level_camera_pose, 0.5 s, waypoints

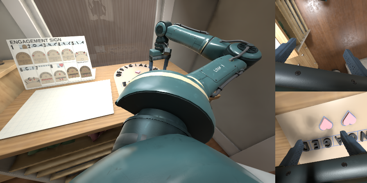R 124 261 514, 2 100 0, -94 1 -33, 85. L -386 63 -143, 0 100 0, -31 0 -95, 110. Base. Head -72 40. Camera 1199, 0 64 76, 100 0 0
R531565378502600500406501467085 L404516214500600500469500405110 B500500500 E500500

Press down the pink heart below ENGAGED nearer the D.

R531554378502600499406501467110 L403516214
